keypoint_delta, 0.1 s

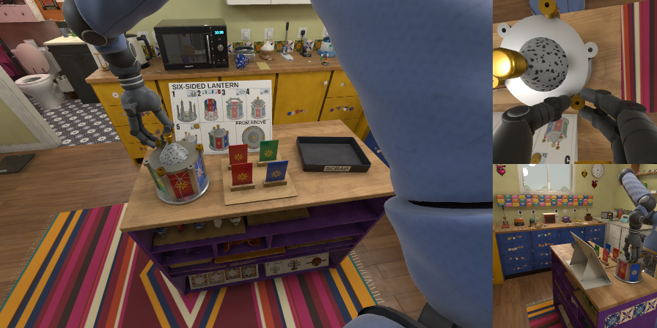R -301 387 534, 10 99 -7, -100 10 -1, 12, tips 0 -17 176, 15 17 177, -15 17 177. Camera 554, 0 68 73, 100 0 0

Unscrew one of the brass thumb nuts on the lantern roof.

R500500501485502509513498492t500511496i500492498m500492498
